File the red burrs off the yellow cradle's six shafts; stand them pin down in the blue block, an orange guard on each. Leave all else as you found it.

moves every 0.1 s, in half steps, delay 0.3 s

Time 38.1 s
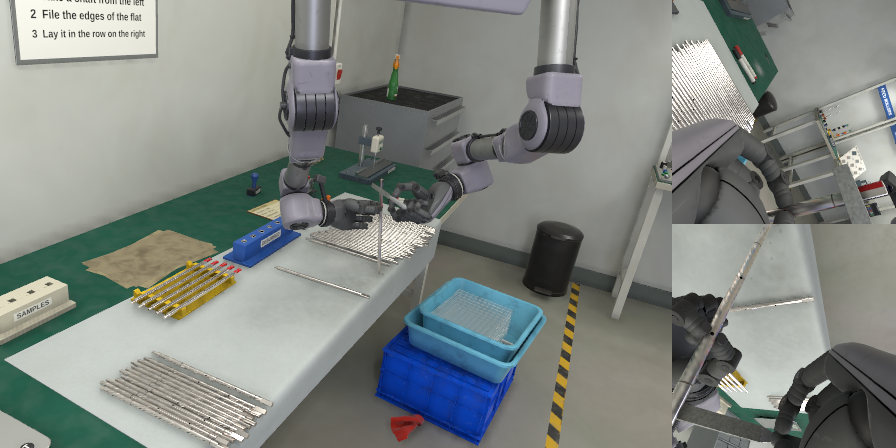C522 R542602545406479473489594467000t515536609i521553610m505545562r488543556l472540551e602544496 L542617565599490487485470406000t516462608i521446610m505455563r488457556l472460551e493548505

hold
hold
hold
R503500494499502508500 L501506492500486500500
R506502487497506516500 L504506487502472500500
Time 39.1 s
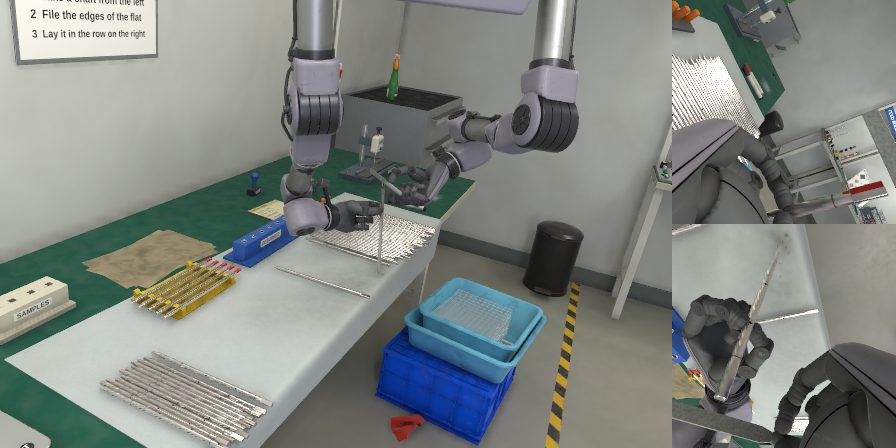C522 R540596548403490476497596474000t515536609i521553610m505545562r488543556l472540551e598541490 L543617564599490502499472404000t516462608i521446610m505455563r488457556l472460551e496548497

R506502487497508516500 L506506487502466500500
R504502491498506512500 L506506489500478500500
hold
hold
L498506498
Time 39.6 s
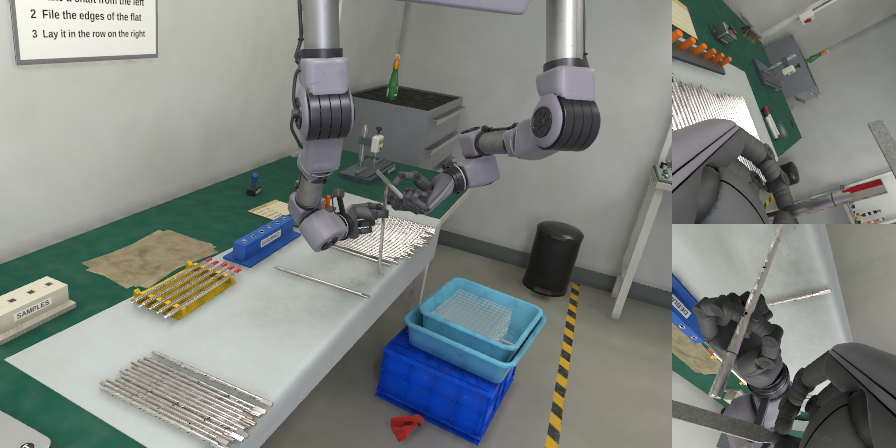C522 R541596545405474485479594473000t515536609i521553610m505545562r488543556l472540551e605540489 L544617563594489532528475408000t516462608i521446610m505455563r488457556l472460551e500547487

R500502498
R502518500502500498500
R504534503
R505542505
R507540505500500498500
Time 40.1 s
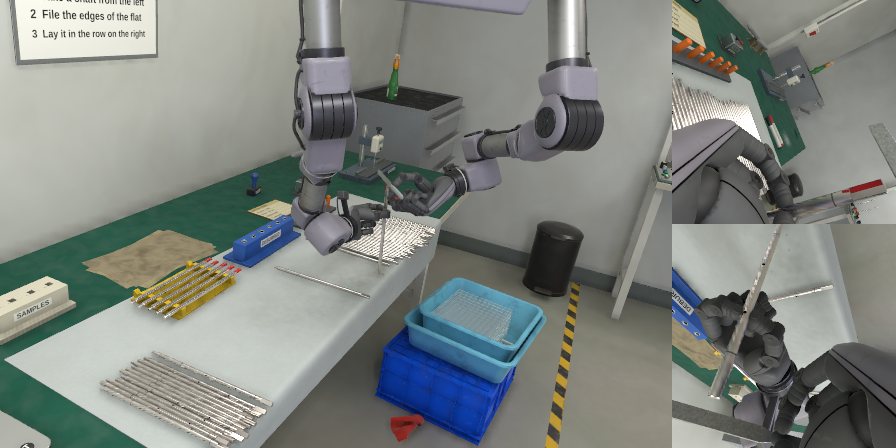C522 R541596544405472486476593473000t515536609i521553610m505545562r488543556l472540551e606540489 L544617563593489535532475409000t516462608i521446610m505455563r488457556l472460551e501547486

R508526512
R510512512
R514504492
R516504466
R519504453
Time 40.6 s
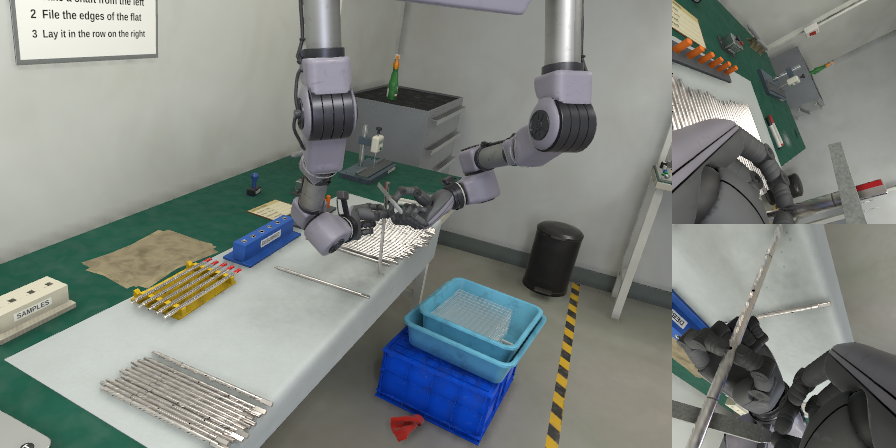C522 R543605546405473485477594474000t515535609i521553610m505545562r488543556l472540551e607543495 L544617563593489535532475409000t516462608i521446610m505455563r488457556l472460551e501547486

R516502458
R504500491
R491498525
R483496548
R484496544
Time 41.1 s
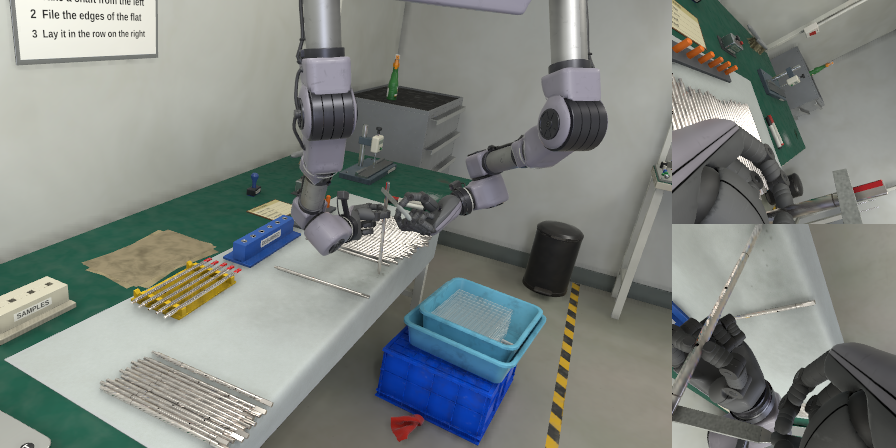C522 R547606538405473485478594474000t515535609i521553610m505545562r488543556l472540551e609540490 L544617563593489535532475409000t516463608i521446610m505455563r488457556l472460551e501547486

R497500508 Lt502486494
R511502474
R521504451
R518504458
R504502491
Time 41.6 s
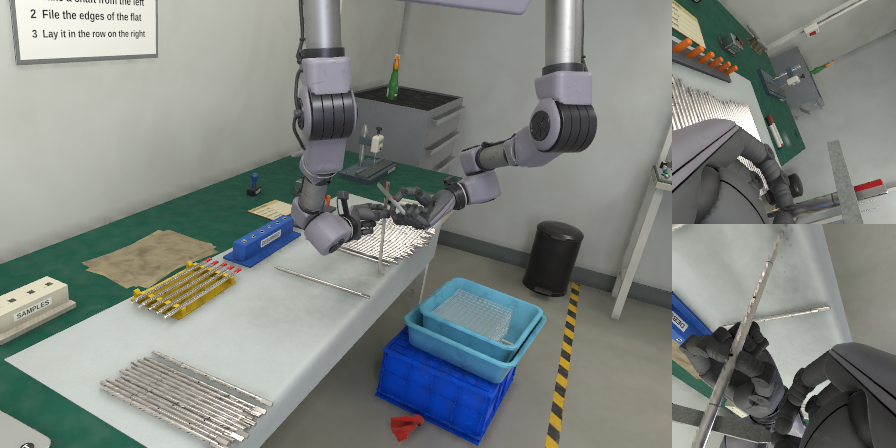C522 R544605546405473485477594474000t515535609i521553610m505545562r488543556l472540551e607542495 L544617563593489535532475409000t516463608i521447610m505455563r488457556l472460551e501547486

R489498526
R483496548
R484496542
R499498508
R511502475
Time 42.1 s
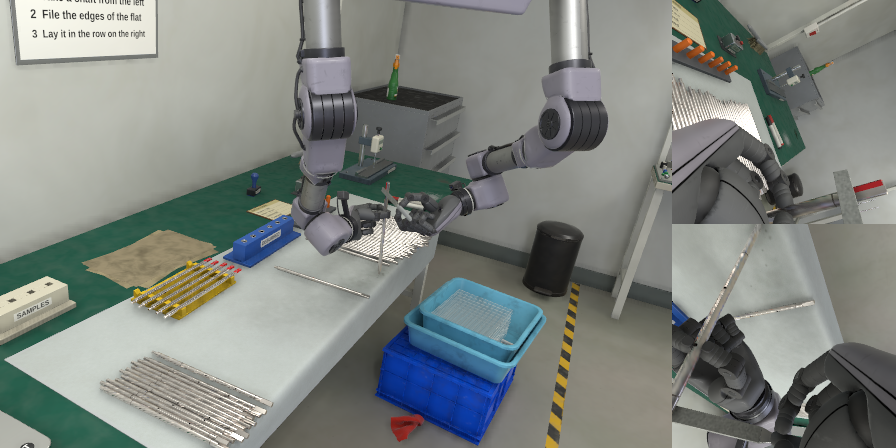C522 R546606541405473485477594474000t515535609i521553610m505545562r488543556l472540551e609541491 L544617563593489535532475409000t516463608i521446610m505455563r488457556l472460551e501547486

R519506453
R516504454502502498500
R499498471506506489500
R485494491508512479500
R488488500508516479500
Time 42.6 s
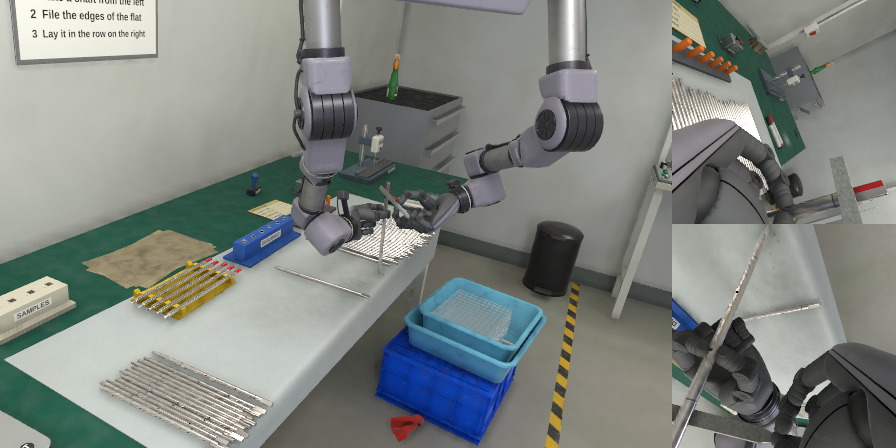C522 R546606541405473485478594474000t515535609i521553610m505545562r488543556l472540551e608541492 L544617563593489535532475409000t516463608i521447610m505455563r488457556l472460551e501547486

R501486504505516483500
R500488522502512490500
R489492549
R482494564
R485494558
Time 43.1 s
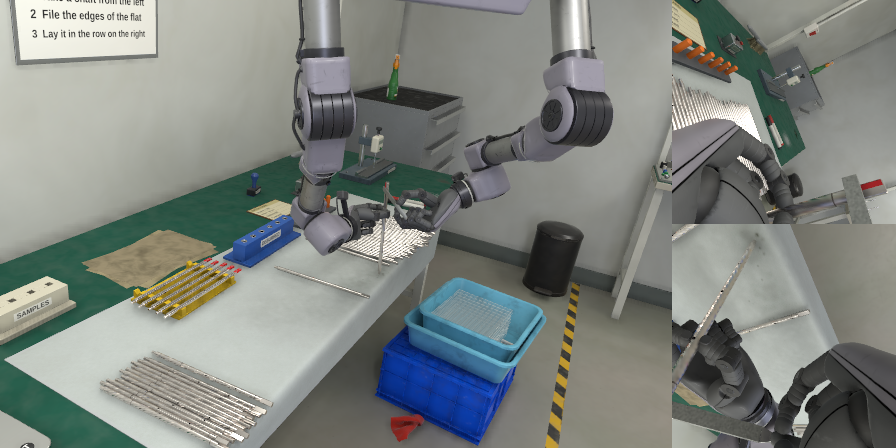C522 R545605538401488493489597481000t515535609i521553610m505545562r488543556l472540551e605535480 L544617563593489535532475409000t516463608i521447610m505455563r488457556l472460551e501547486

R498498512500500500500
R511504463
R520508435
R516506444
R504500487
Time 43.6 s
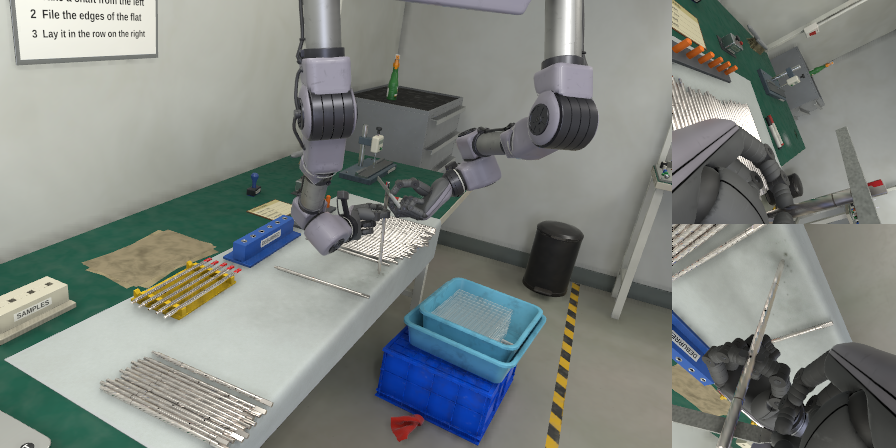C522 R542603550401489495490598481000t515535609i521553609m505545562r488543556l472540551e603539486 L544617563593489535532475409000t516463608i521447610m505455563r488457556l472460551e501547486

R492496535
R483494562
R486494556
R498494512500500498500t504518489i499485490
R510494465501502494500
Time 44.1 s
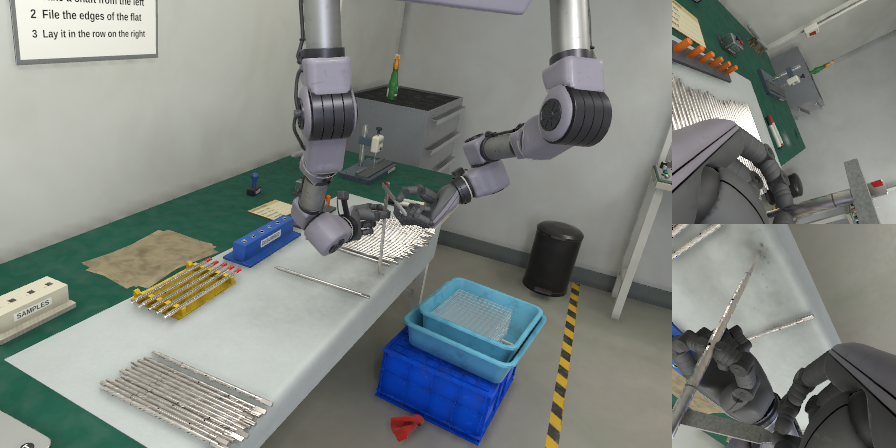C522 R544604543401489495490598481000t515535609i521553609m505545562r488543556l472540551e604536481 L544617563593489535532475409000t516462608i521447610m505455563r488457556l472460551e501547486

R516494434501502492500
R515492440503502494500
R504492489503500496500
R492494535
R482492564 Lt501486494
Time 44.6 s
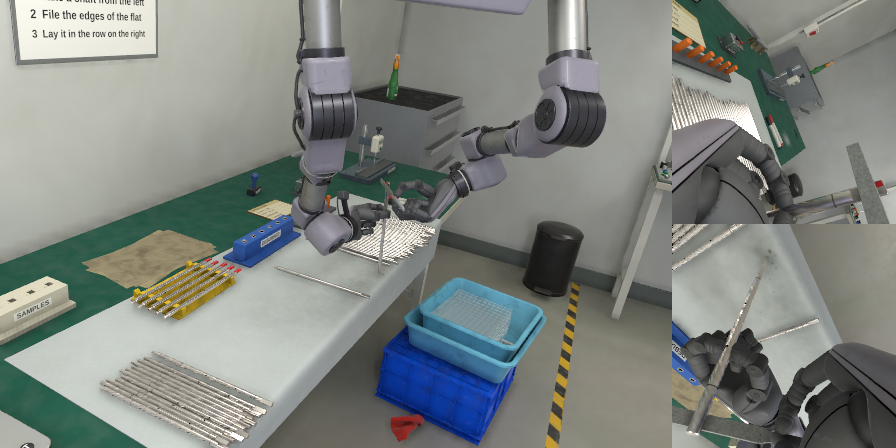C522 R544602542400492496493598482000t515535609i521553609m505545562r488543556l472540551e603535479 L544617563593489535532475409000t516463608i521447610m505455563r488457556l472460551e501547486

R486494556
R498498512
R510504465
R518508436
R515506442
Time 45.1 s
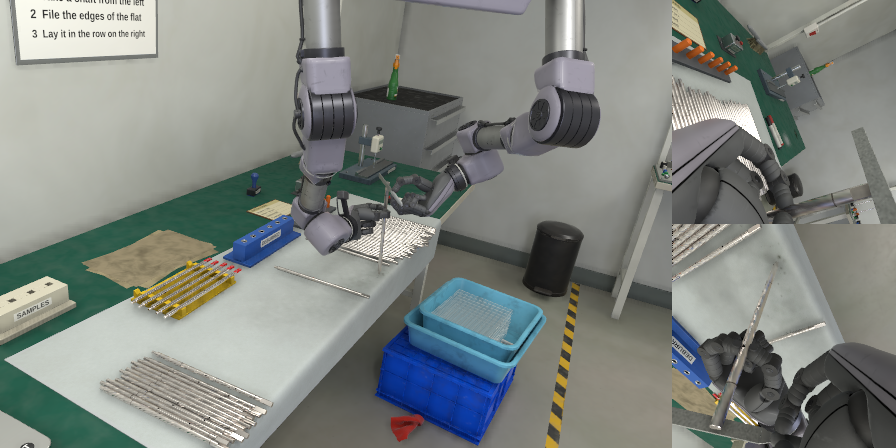C522 R542601549400494495495598483000t515535609i521553610m505545562r488543556l472540551e600537482 L544617563593489535532475409000t515462608i521447610m505455563r488457556l472460551e501547486

R498502475
R480498511
R472484542
R479472549
R490476535
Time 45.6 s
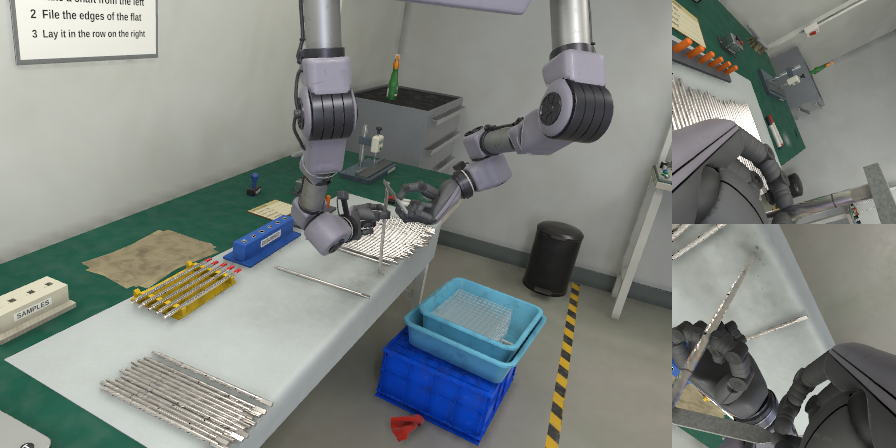C522 R544602539400494495495598483000t515536609i521553610m505545562r488543556l472540551e602533476 L544617563593489535532475409000t515462608i521447610m505455563r488457556l472460551e501547486

R496490513
hold
hold
R509502496508500503500i499486491 Lt502488495i499515488
R518502489517500507500t505516491i499487492 L501504496t502489496i499514489
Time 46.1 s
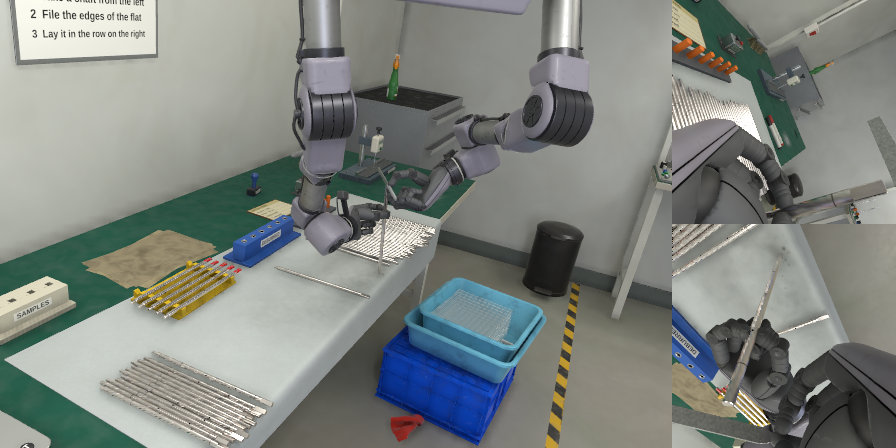C522 R540597547400494495495598483000t515536609i521553610m505545562r488543556l472540551e597536480 L544617563593489535532475409000t515462608i521447610m505455563r488457556l472460551e501547486

R528502483526500513500t504515491i499488492 L501490496t502490496i499513489
R532502479532500516500i499489493 L496474499500500500500t502491497i499512490
R535504478534502516500t504514492 L476458518503498494500
R534504480536502517500 L454454540506498489500t503492497
R532504481536500517500t504513492i499490494 L430458559502498486500i499511491
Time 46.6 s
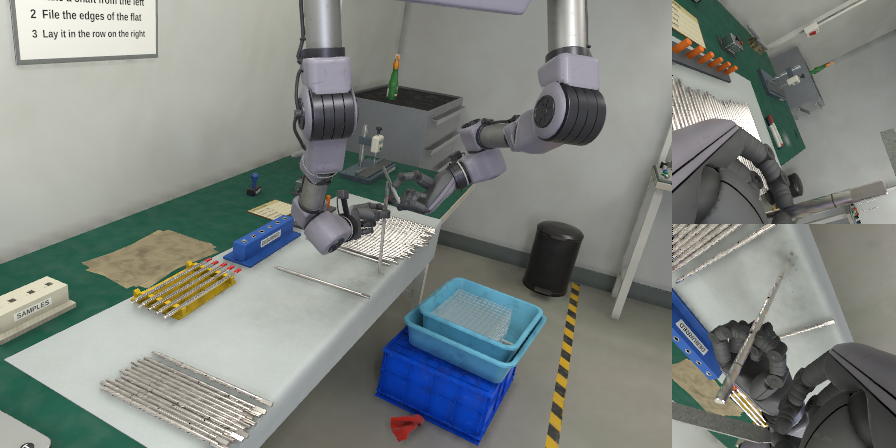C522 R543597545401489494490599494000t515536609i521553610m505545562r488543556l472540551e603535478 L544616563593490535532474409000t514462608i521447610m505455563r488457556l472460551e502546485

R532504481536500517500 L421464567499498484500
R532504481534500516500 L418470569491498484500
R527504485530500514500 L418474571482498485500
R520502489521500510500 L418476573474494485500
R513502494513500506500 L416480572470490486500
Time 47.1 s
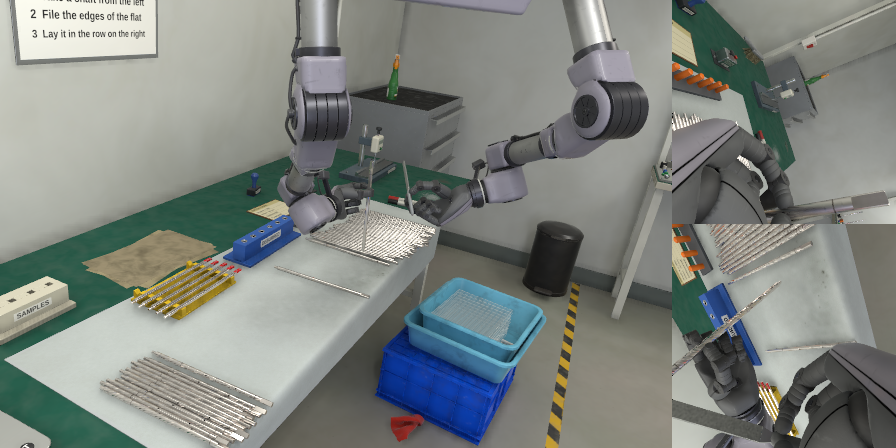C522 R552598539404476489474593527000t515535609i521554610m505545562r488543556l472540551e620530478 L529605575591480537530472409000t514462608i521447609m505455563r488457556l472460551e495547484

L416482570469484490500
R500500498502500500500 L417482566473480493500
L418480562477476494500
R500500500 L414478562481472494500
L419480556484472497500
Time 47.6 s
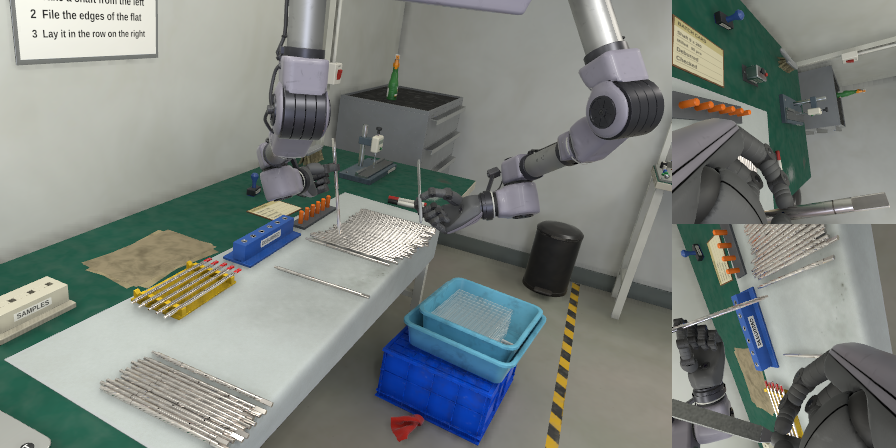C522 R556598537405472485468586539000t515535609i521554610m505545562r488543556l472540551e624530480 L509600592586479546532450419000t514462608i521447609m505455563r488457556l472460551e489548487

L421482555488472498500
L428488552492474501500
L437496547493478503500
L450504542493484505500
L459512537493488505500
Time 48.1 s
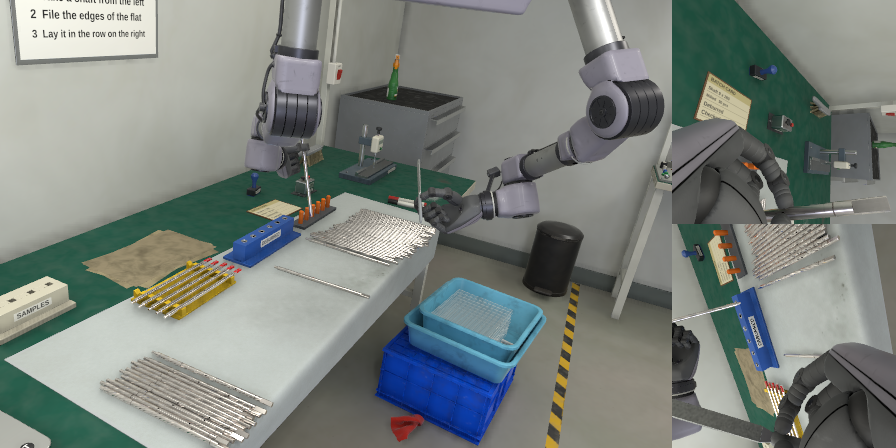C522 R556598537405472485468586539000t515535609i521554610m505545562r488543556l472540551e624530479 L487595608573485567545437437000t514462608i521447609m505455563r488457556l472460551e485548491

L470518529495492505500
L483522517497494504500
L493520507
L498514502t504492497
L500508500
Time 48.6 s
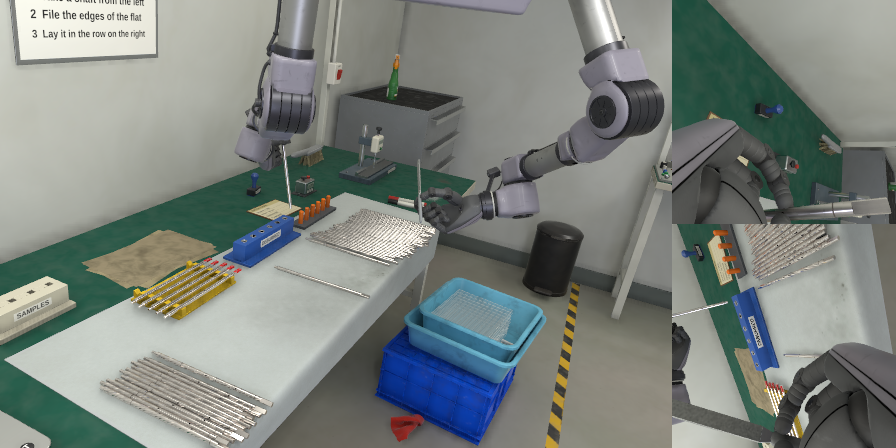C522 R556598537405472485468586539000t515535609i521554610m505545562r488543556l472540551e624530479 L474596619564491577555436447000t513462608i521447609m505455563r488457556l472460551e482548499

hold
hold
hold
L494504497
L491510494
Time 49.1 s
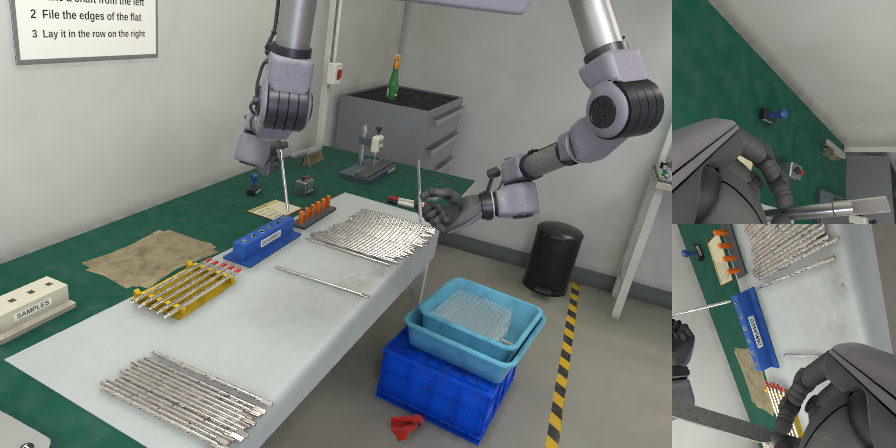C522 R556598537405472485468586539000t515535609i521554610m505545562r488543556l472540551e624530479 L473600620563492578557436448000t514462608i521447609m505455563r488457556l472460551e481548502

L489512492
L493510495
L494506497
hold
Lt505492497
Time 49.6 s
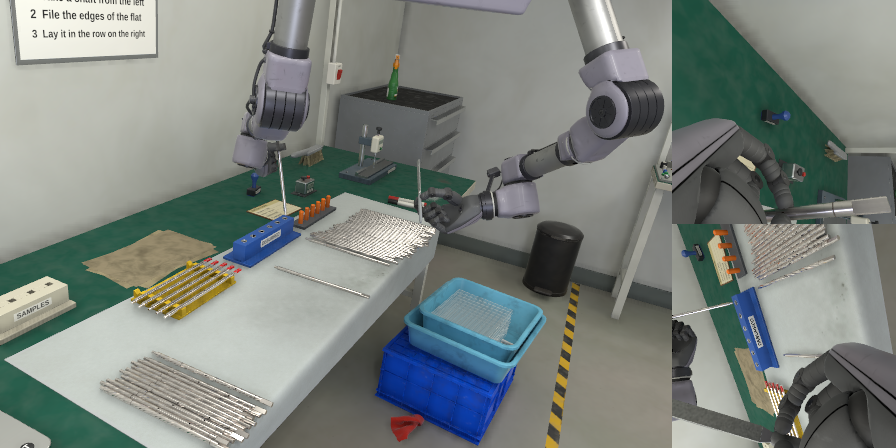C522 R556598537405472485468586539000t515535609i521554610m505545562r488543556l472540551e624530479 L472601619563492578557436448000t514462608i521447609m505455563r488457556l472460551e479548501

hold
hold
L502502500
L502506500
L500508502
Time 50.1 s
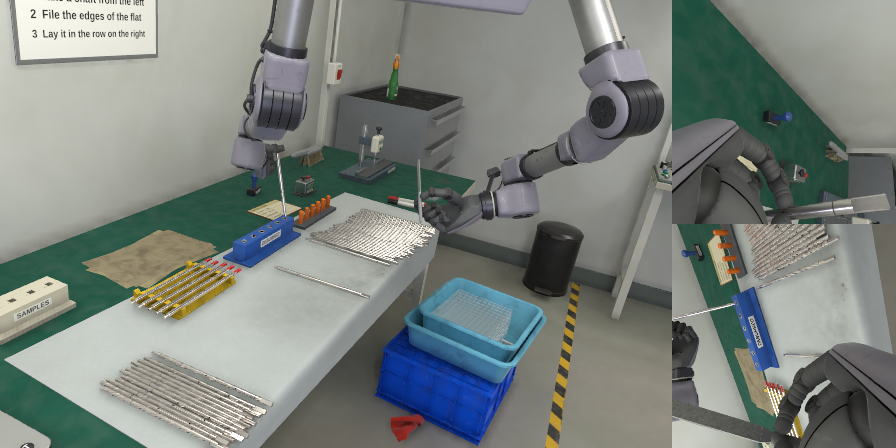C522 R556598537405472485468586539000t515535609i521554610m505545562r488543556l472540551e624530479 L471602618563492578557436448000t514463608i521447609m505455563r488457556l472460551e478548502

L498508502
L500508500
L502510498
hold
hold
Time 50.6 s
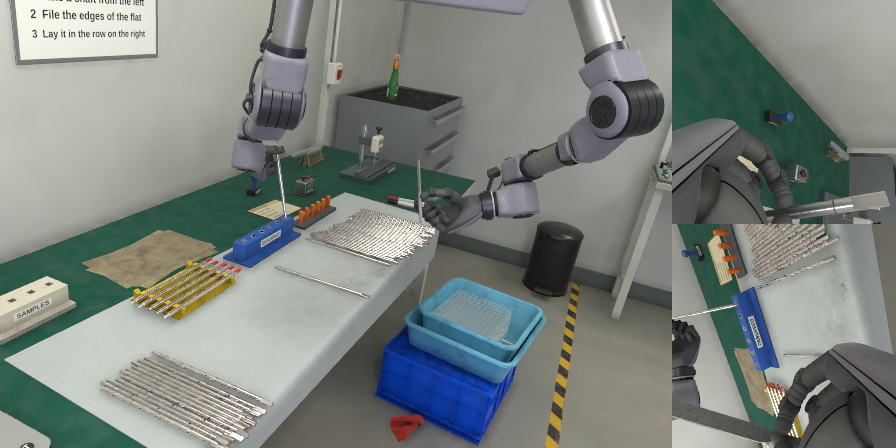C522 R556598537405472485468586539000t515535609i521554610m505545562r488543556l472540551e624530479 L471603619563492578557436448000t514463608i521446609m505455563r488457556l472460551e478548503

hold
L500490498
L500480498
L500474500
L500478502
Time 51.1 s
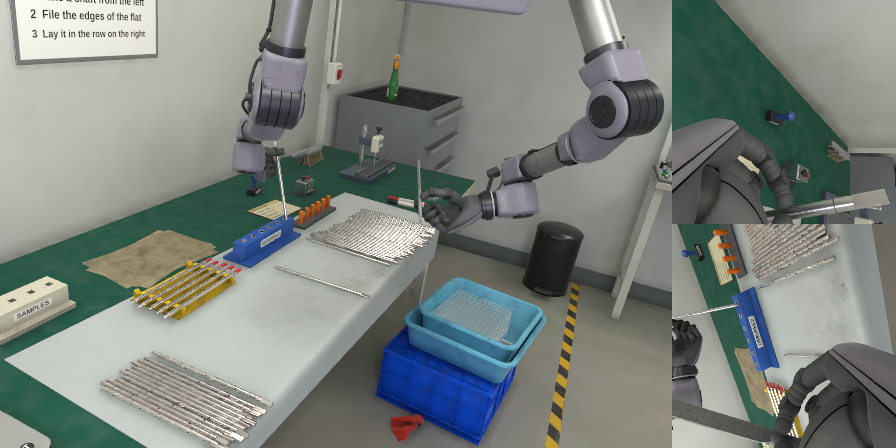C522 R556598537405472485468586539000t515535609i521554610m505545562r488543556l472540551e624530479 L471604619563492578557436448000t515463608i521447609m505455563r488457556l472460551e477548503

L500486502
hold
hold
hold
L504500501497498504500
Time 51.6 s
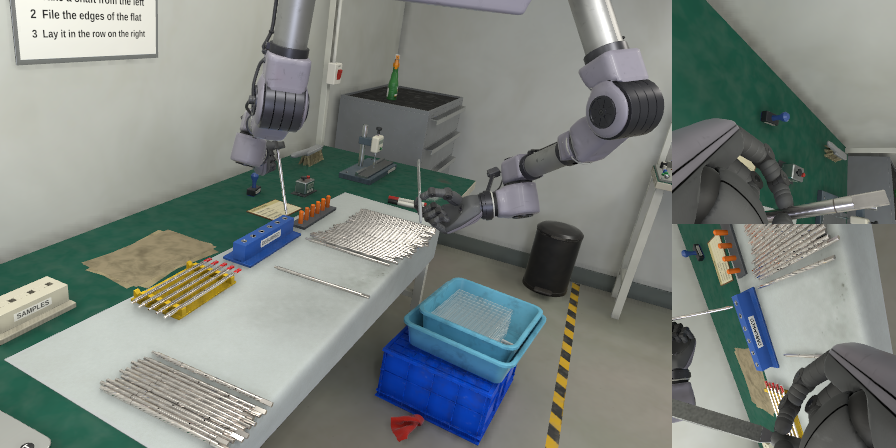C522 R556598537405472485468586539000t515535609i521554610m505545562r488543556l472540551e624530479 L471600618563492578557436448000t515463608i521446609m505455563r488457556l472460551e480548500

L508500503496496509500
L511502504494494513500
L511500506495492515500
L509502506496492511500
hold
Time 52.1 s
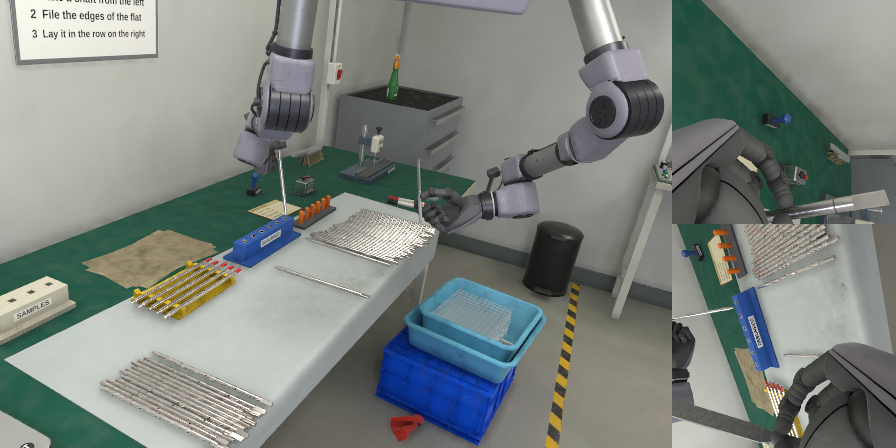C522 R556598537405472485468586539000t515535609i521554610m505545562r488543556l472540551e624530479 L472600619562496579560438450000t515463608i521446609m505455563r488457556l472460551e482548500

L500502502500498502500
L500502500
hold
hold
L499504506
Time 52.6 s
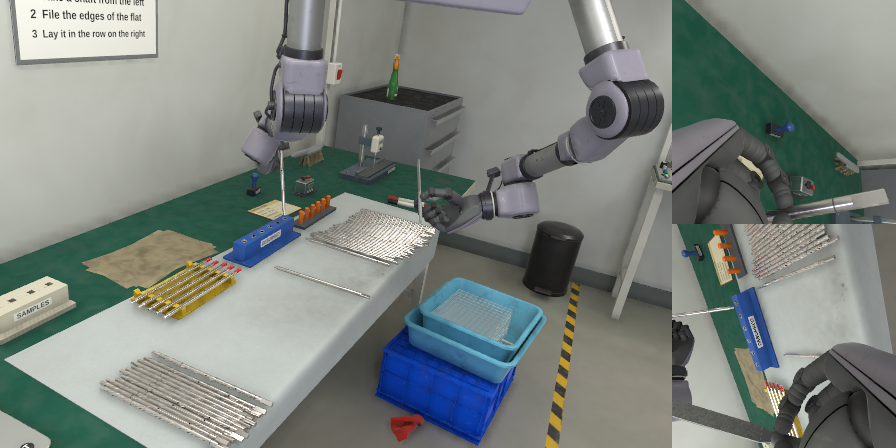C522 R556598537405472485468586539000t515535609i521554610m505545562r488543556l472540551e624530479 L473601620558502581566441454000t515463608i521446610m505455563r488457556l472460551e488549501

L500506512
L499506516
L501506514
hold
L500502502
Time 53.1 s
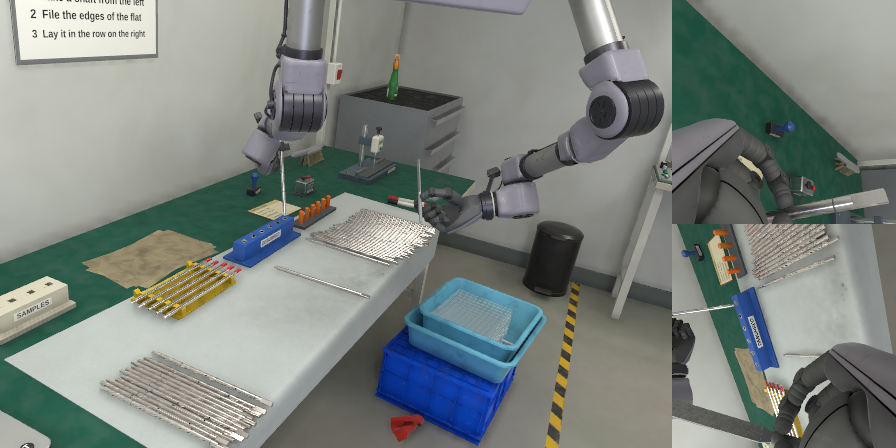C522 R556598537405472485468586539000t515535609i521554610m505545562r488543556l472540551e624530479 L473602621558502581566441454000t515463608i521446610m505455563r488457556l472460551e488548502

hold
hold
L500502502
L498506502
L498508502
L498508500
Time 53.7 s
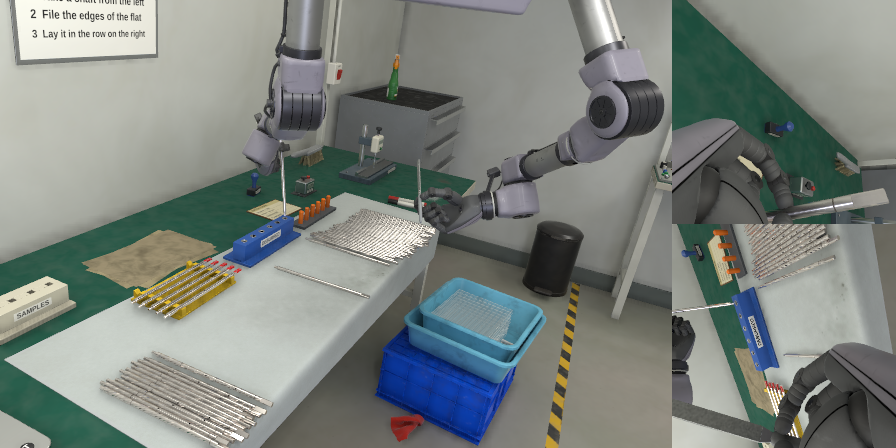C522 R556598537405472485468586539000t515535609i521554610m505545562r488543556l472540551e624530479 L474603623558502581566441454000t515463608i521446610m505455563r488457556l472460551e487548504

L500508500
L500510498
hold
hold
hold
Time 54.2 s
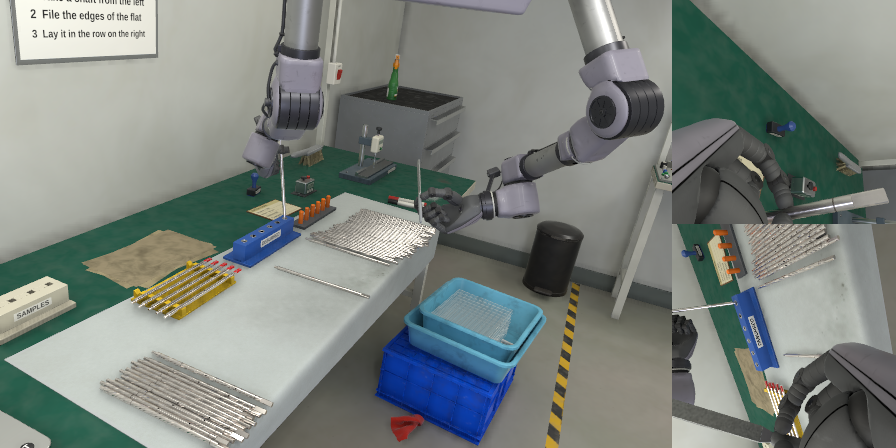C522 R556598537405472485468586539000t515535609i521554610m505545562r488543556l472540551e624530479 L473604623558502581566441454000t515463608i521446610m505455563r488457556l472460551e486548505

L503502494
L506504489500500502500
L508506487t505492497
L508506487502500502500
L511506486506500503500
L516506479508500503500
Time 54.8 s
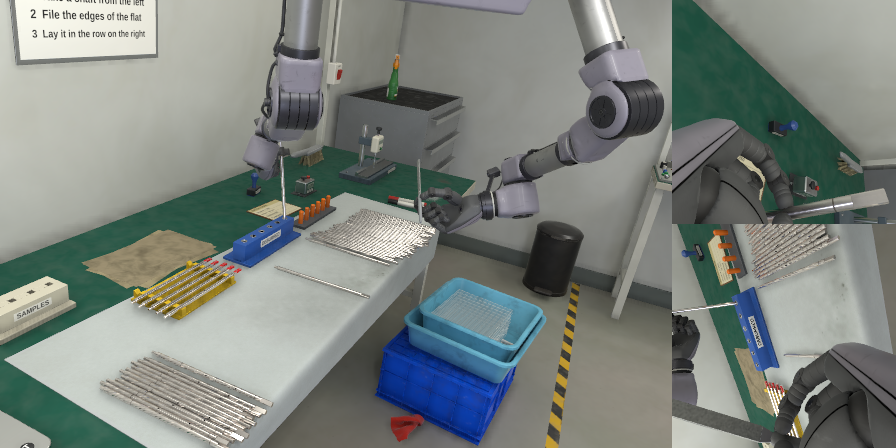C522 R556598537405472485468586539000t515535609i521554610m505545562r488543556l472540551e624530479 L474606621558503581567441454000t515463608i521446610m505455563r488457556l472460551e486548504

L521508471507500505500
L524514470507502505500
L521524473507502505500
L514534478506500503500
L506530487504500503500
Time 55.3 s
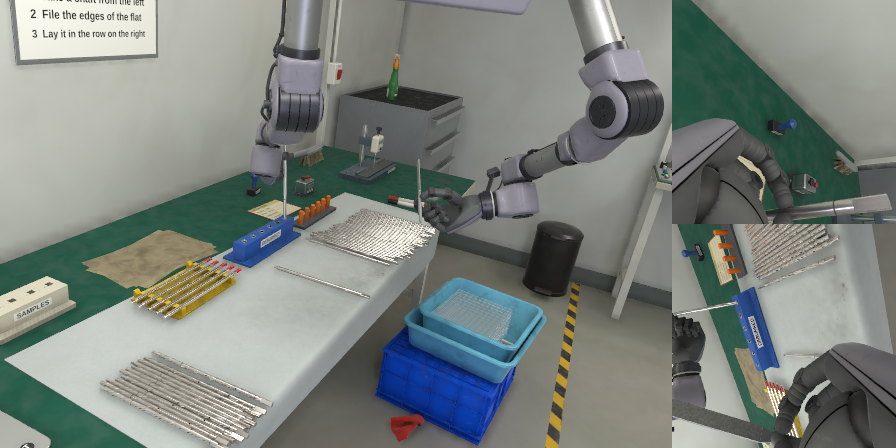C522 R556598537405472485468586539000t515535609i521554610m505545562r488543556l472540551e624530479 L478607617558501582569446452000t515463608i521446610m505455563r488457556l472460551e486549500

L501522496
hold
hold
hold
R500500498495496495500 L502504500502500498500t504493497i499509493
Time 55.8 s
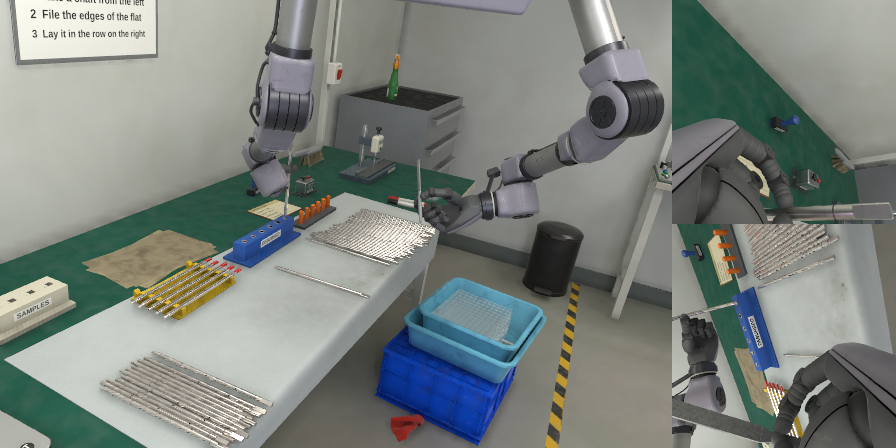C522 R556598537405472485468586539000t515535609i521554610m505545562r488543556l472540551e624530479 L481613613558499581570450449000t515463608i521446610m505455563r488457556l472460551e481548501

R498502498487492492500 L502504500503498496500t502498499i500503498
R498502498482486487500 L500502500503496496500t500501500i500499500
R498502498479484484500 L499502496503496496500
R498502498475482481500 L496502491t500501500i500499500
R498502500475482479500 L489502484t500501500i500499500
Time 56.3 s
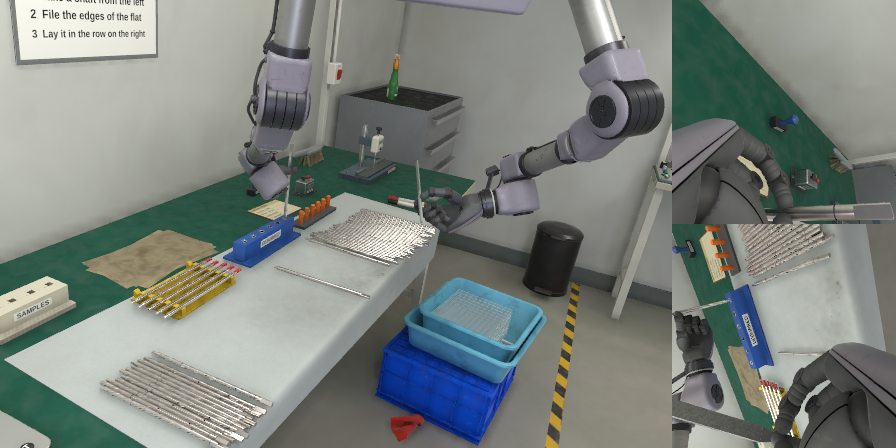C522 R556599537405475483470590533000t515535609i521554610m505545562r488543556l472540551e623530479 L481614613558497582570450449000t515463608i521446610m505455563r488457556l472460551e480548503

R498502500475482479500 L479506468498502500500t500503500i500497500
R498502498475482481500 L470514452494504501500t501507500i501492500m500501503r500501503l500501502
R496504497475482481500 L463532436483510505500t501506500m500501507r500503506l501502505
R498504498475482481500 L458544431474514508500t501503500m500502507r500503506l501503505
R498502500475482479500 L446546427469514513500m500501507r500502506l500502506
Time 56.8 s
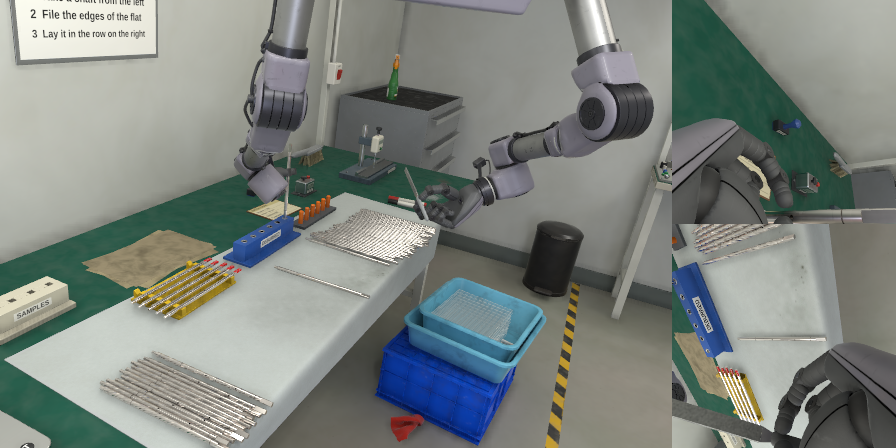C522 R556599536405485473482598511000t515535609i521554610m505545562r488543556l472540551e619532480 L479614609557496582570450449001t514465608i522444610m505455563r488457556l472460551e478548500

R498502500475482481500 L436538427467512516500m500500505r500500505
R496502499479484484500 L433530431466510518500r500500504l500500503
R498504500480486486500 L438522436468510521500m500499502
R498502500486490489500 L448520440468510521500
R498502500491494492500 L457520444466510518500
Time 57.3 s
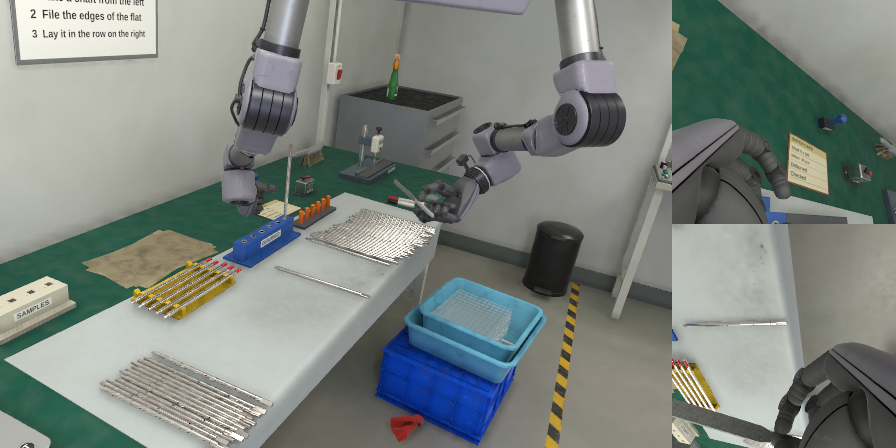C522 R555601535408494461499599487000t515535609i521554610m505545562r488543556l472540551e611537485 L467625591565518574569445453008t516470608i522437610m505457572r489460564l473463558e475547488

L465522445466510518500
L469522448466510518500
R500498500500498500500 L473524448466510518500
L473524448466508518500
L471524448466508518500
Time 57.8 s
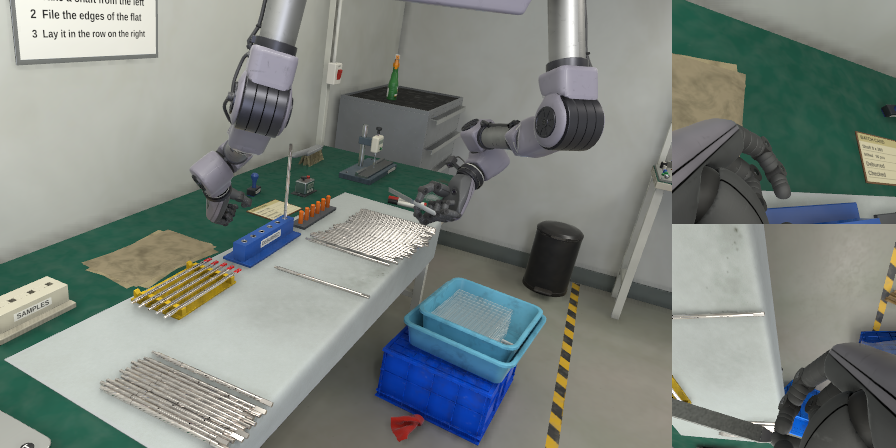C522 R555601534411498455509597476000t515535609i521554610m505545562r488543556l472540551e606540488 L453631575565549558575444463009t516470608i522437610m505456574r489460566l473462559e473546480

L473522448464506518500
L472522450464506518500
L474520453466506518500
L474518455466508518500
L473516459466508518500
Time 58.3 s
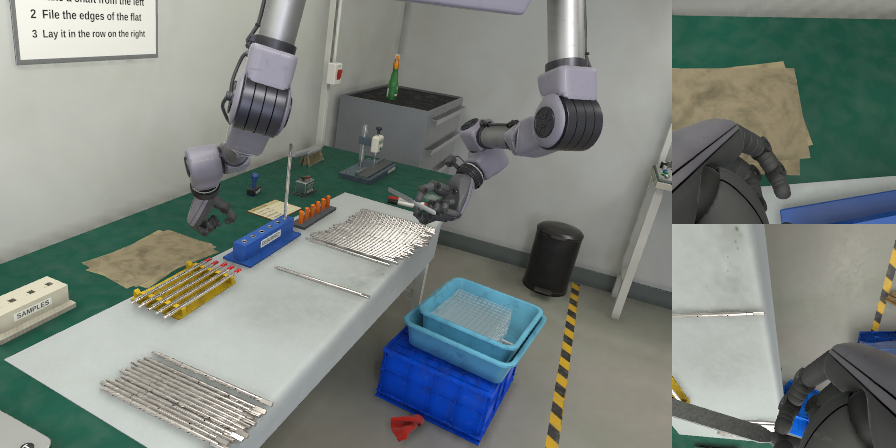C522 R555601534411497454510597476000t515535609i521554610m505545562r488543556l472540551e606540489 L446638560559573534581447474009t516470608i522437610m505456574r489460566l473462559e473545478

L474516463466508518500
L476514465467508516500
L479512470469508515500
L482508478471510513500
L488504486478508510500
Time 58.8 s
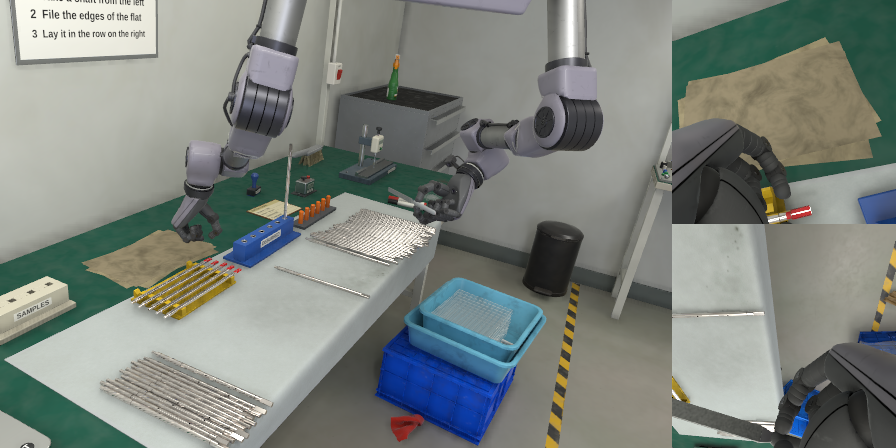C522 R555601534411497454510597476000t515535609i521554610m505545562r488543556l472540551e606540489 L438643547547588506588454484009t516470608i522437610m505456574r489460566l473462559e474546481

L493502493486504508500
hold
hold
hold
hold
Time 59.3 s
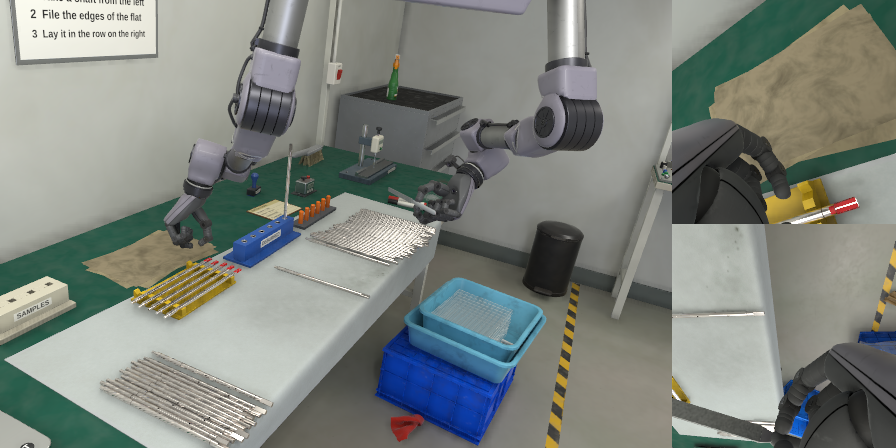C522 R555601534411498454510597476000t515535609i521554610m505545562r488543556l472540551e606540489 L433645541537591483591461487009t516470608i522437610m505456574r489460566l473462559e475547487

L497510493t500499500i500502500
L493524484i500502499
L489538474t500495498i499505497m500500498r500500498l500500499
L489544472t500501500i500501500m500500501r500500501l500500501
L494542477t500497499i500503499m500500499r500500499l500500499
L502532488t500501501i500499501m500500501r500500501l500500501
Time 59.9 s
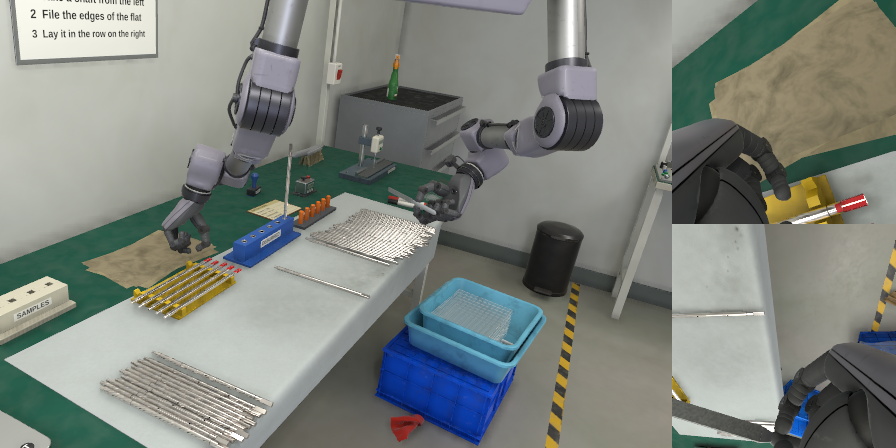C522 R555601534411498454510597476000t515535609i521554610m505545562r488543556l472540551e606540489 L432649539537591483591461488007t516469608i522438609m505456574r489460566l473462559e474547488

L507522495t500499500i500501500
L507516495t500501501i500498501
L502508498
hold
L502500500
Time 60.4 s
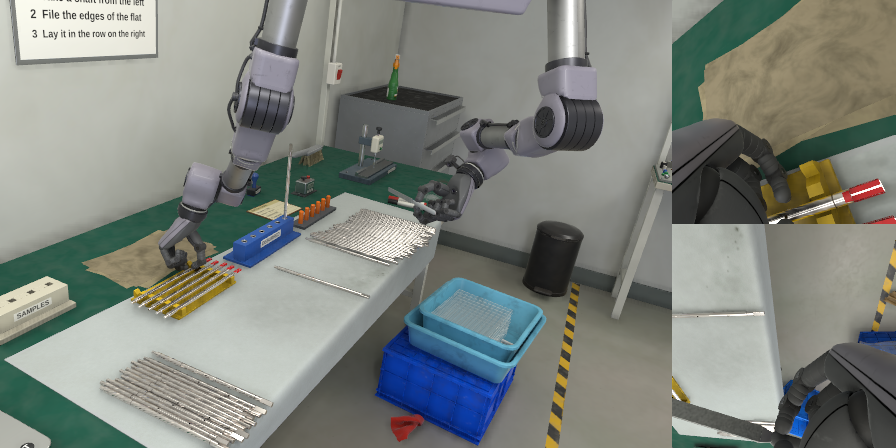C522 R555601534411498454510597476000t515535609i521554610m505545562r488543556l472540551e606540489 L432658535537591483591461488004t516468608i522440609m505456574r489460566l473463560e473547492

hold
Lt500498500i500501500
Lt500494500i500505500
hold
Li500505500
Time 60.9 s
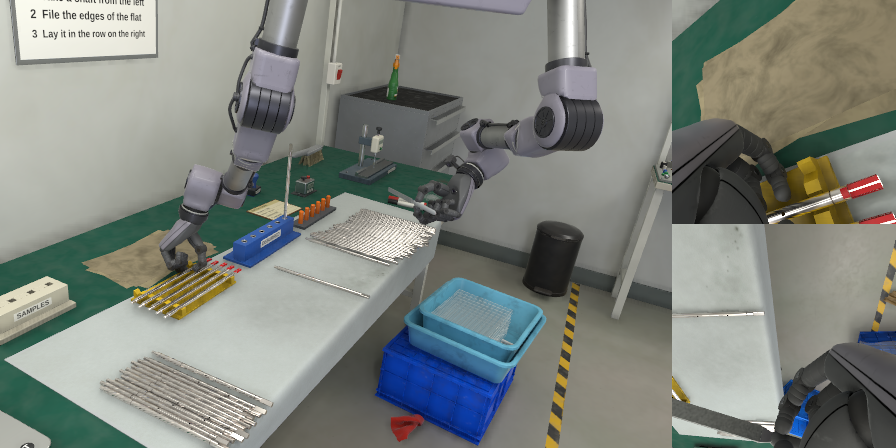C522 R555601534411498454510597476000t515535609i521554610m505545562r488543556l472540551e606540489 L433658535537591483591461488006t516468608i522439609m505456574r489460566l473462560e474547493

Lt500502500i500505500
Lt500499499i500502499
Lt501492495i499507495m500500498r500500498l500500498
Lt502484492i499511492m500500497r500500497
Lt502488494i499509494m500500497l500500497
